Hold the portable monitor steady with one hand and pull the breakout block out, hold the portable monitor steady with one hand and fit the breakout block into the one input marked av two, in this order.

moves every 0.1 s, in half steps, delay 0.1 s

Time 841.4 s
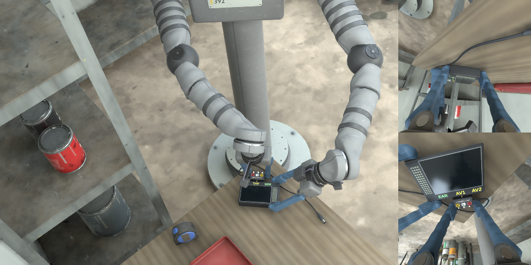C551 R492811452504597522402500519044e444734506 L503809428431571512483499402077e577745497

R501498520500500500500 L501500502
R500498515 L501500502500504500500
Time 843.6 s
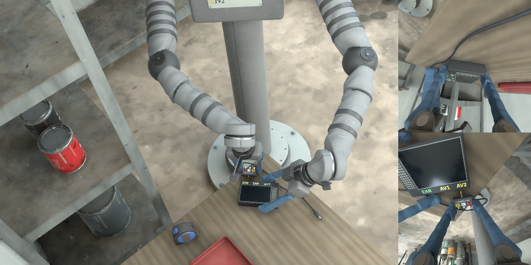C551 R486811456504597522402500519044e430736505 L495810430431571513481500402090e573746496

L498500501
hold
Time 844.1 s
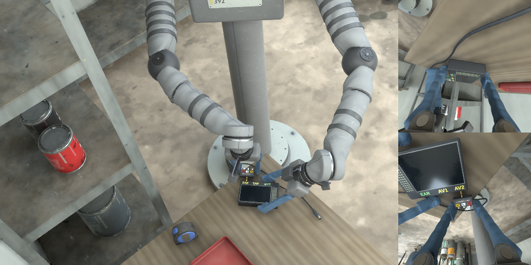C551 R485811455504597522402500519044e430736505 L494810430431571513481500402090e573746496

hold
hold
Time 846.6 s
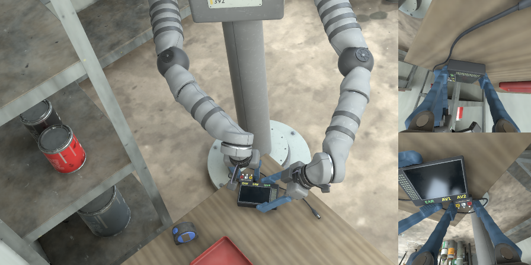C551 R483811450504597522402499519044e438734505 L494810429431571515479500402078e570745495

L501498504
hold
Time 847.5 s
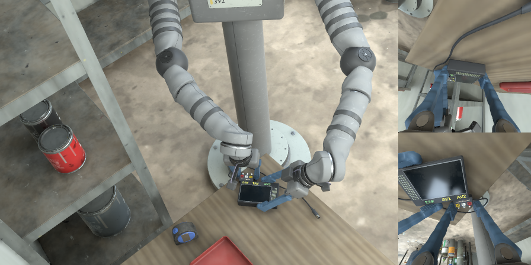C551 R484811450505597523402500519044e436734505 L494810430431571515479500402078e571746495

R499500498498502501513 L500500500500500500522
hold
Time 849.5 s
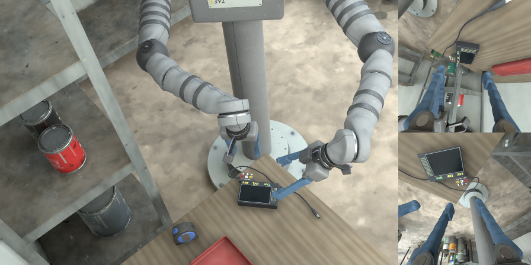C551 R485786455505597522402500520057e425722502 L506785427431571515479500402100e583734495

hold
hold
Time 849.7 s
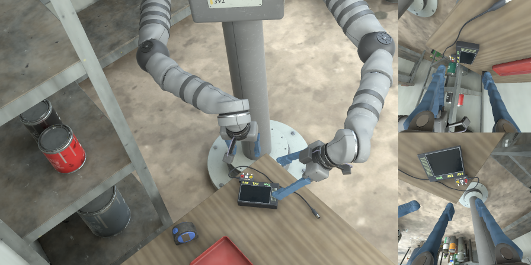C551 R485786455505597522402500520057e425722502 L506785427431571515479500402100e583734495

hold
hold
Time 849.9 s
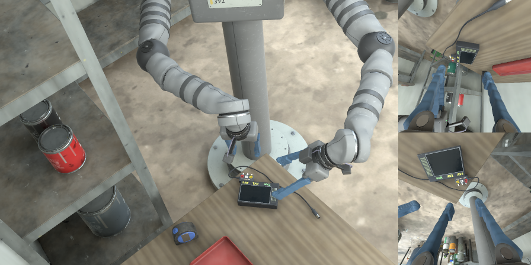C551 R485786455505597522402500520057e425722502 L506785427431571515479500402100e583734495

hold
hold
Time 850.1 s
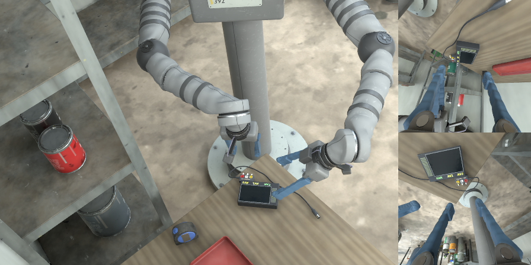C551 R485786455505597522402500520057e425722502 L506785427431571515479500402100e583734495

done
